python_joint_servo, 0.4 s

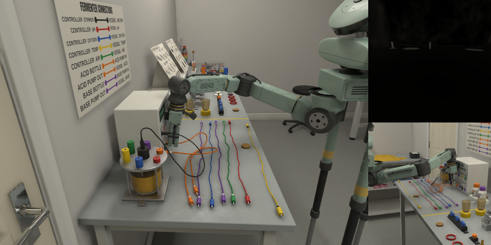R joints 41 104 -85 82 98 -91 41, 835 17 57, 15 0 -99, 1 -100 0, 23. Torso joints 588. Base. Camera 692 969 528, 9 -92 -37, -100 -8 -4
arm.servo_j([0.707, 1.817, -1.477, 1.425, 1.704, -1.588, 0.724])
arm.gripper.move(0.023)
torso.move(0.588)
base.move(0.000, 0.000, 0.000)

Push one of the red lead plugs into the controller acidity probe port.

arm.servo_j([0.714, 1.831, -1.459, 1.431, 1.718, -1.608, 0.728])
arm.gripper.move(0.024)
